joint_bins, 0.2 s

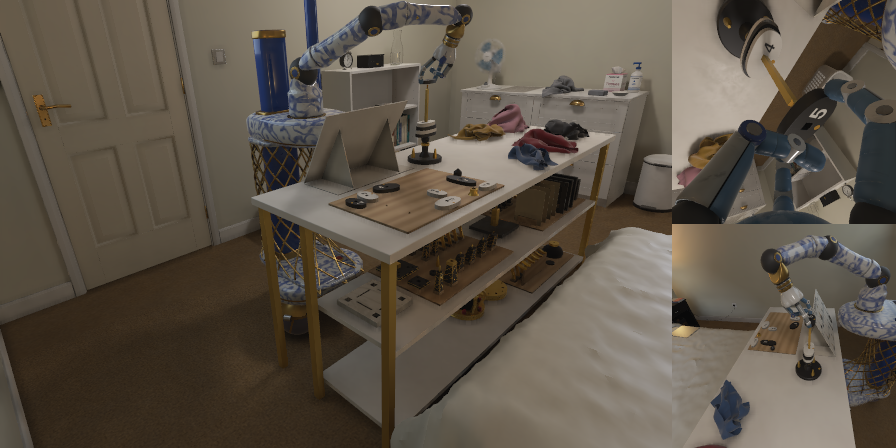R joints -13 58 62 58 -27 99 -119, 411 370 1082, -43 -1 -91, -90 -3 43, 72, tips 0 28 102, 45 25 147, -46 25 148. Torso joints 582. Base. Camera 1458 -1053 1249, -70 59 -40, 66 75 -5

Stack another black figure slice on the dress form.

129 129 127 130 128 125 128 102 128 128 128 128 128 128 128 128 128 128 128 128 128
